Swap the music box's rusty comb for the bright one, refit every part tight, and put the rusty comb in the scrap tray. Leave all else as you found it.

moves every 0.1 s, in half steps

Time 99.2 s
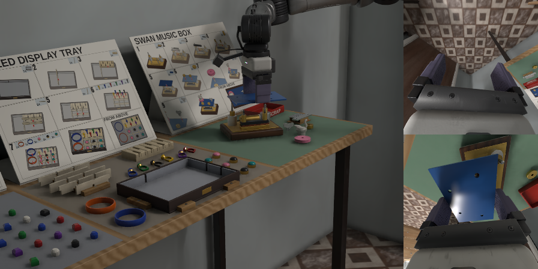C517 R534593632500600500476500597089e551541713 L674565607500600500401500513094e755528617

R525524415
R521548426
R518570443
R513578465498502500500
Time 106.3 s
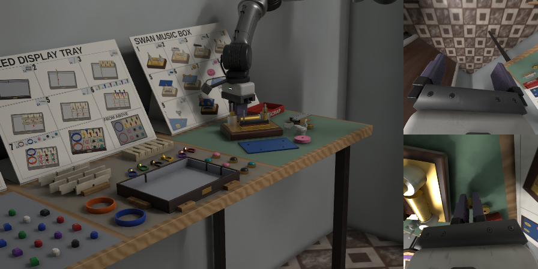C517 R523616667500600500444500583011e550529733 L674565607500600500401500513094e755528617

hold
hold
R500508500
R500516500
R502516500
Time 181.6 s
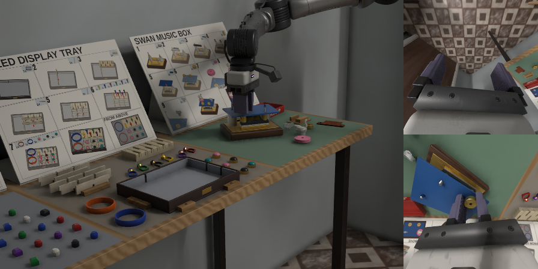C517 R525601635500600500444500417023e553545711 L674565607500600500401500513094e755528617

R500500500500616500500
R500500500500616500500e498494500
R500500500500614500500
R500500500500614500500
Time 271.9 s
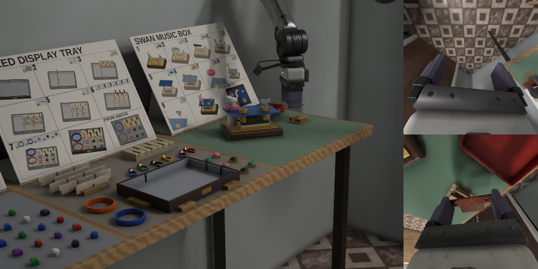C517 R561608681500600500497500600077e552509742 L674565607500600500401500513094e755528617

R437498548500566500500
R439500548500564502500
R442504545500560502500
R449506540500554500500
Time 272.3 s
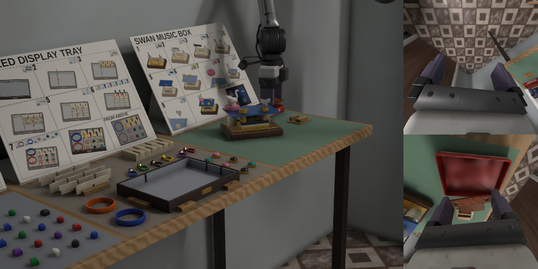C517 R548609691500600500544500590077e554502746 L674565607500600500401500513094e755528617

R464508530500538500500
R479510519500522500500
R491508508500512500500
hold
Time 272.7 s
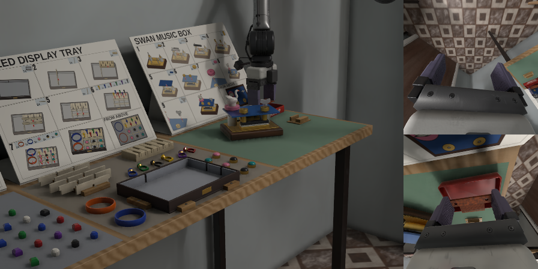C517 R542611696500600500562500578077e555502747 L674565607500600500401500513094e755528617

hold
hold
R502508498
R505518495
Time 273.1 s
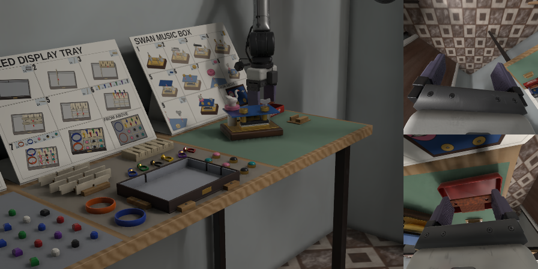C517 R543612696500600500562500578077e554502746 L674565607500600500401500513094e755528617

R503528497
R502534500
R500526500
R500516500500500500510
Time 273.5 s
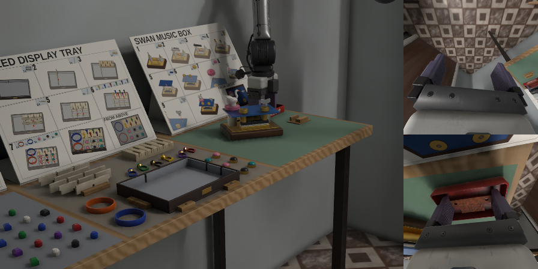C517 R543618695500600500562500578077e553507744 L674565607500600500401500513094e755528617

R500506500500500500508
hold
hold
hold
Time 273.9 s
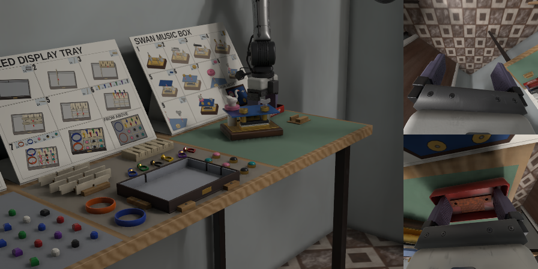C517 R543618695500600500562500578085e553507744 L674565607500600500401500513094e755528617

hold
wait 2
R500484500
R498466500
R498440500
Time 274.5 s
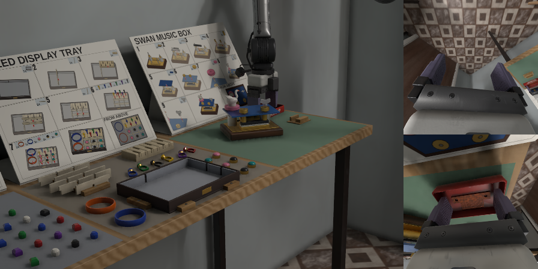C517 R543615695500600500562500578085e554505745 L674565607500600500401500513094e755528617

R500420500
R500410500
R500414498
R500434500
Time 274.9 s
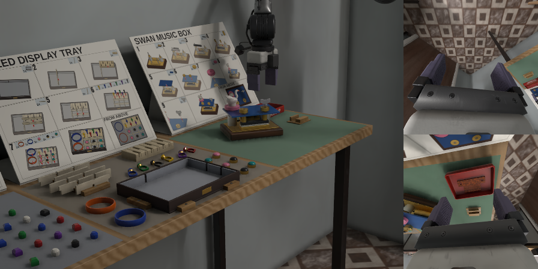C517 R543596695500600500562500578085e559492751 L674565607500600500401500513094e755528617

R500458500
R500480500
R500494500
hold
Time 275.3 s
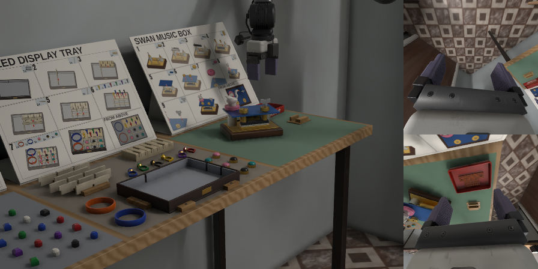C517 R543590695500600500562500578085e561489753 L674565607500600500401500513094e755528617

hold
hold
hold
hold
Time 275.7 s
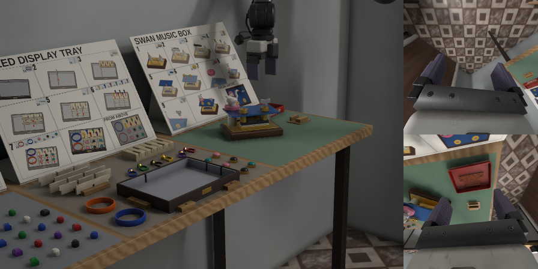C517 R543590695500600500562500578085e561489753 L674565607500600500401500513094e755528617

hold
hold
hold
hold
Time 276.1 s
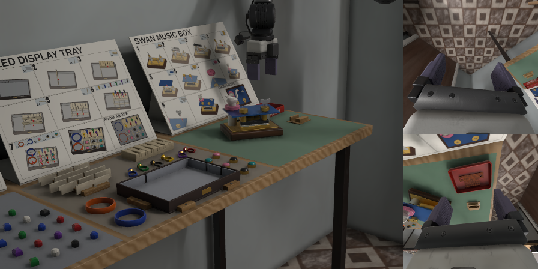C517 R543590695500600500562500578085e561489753 L674565607500600500401500513094e755528617

done
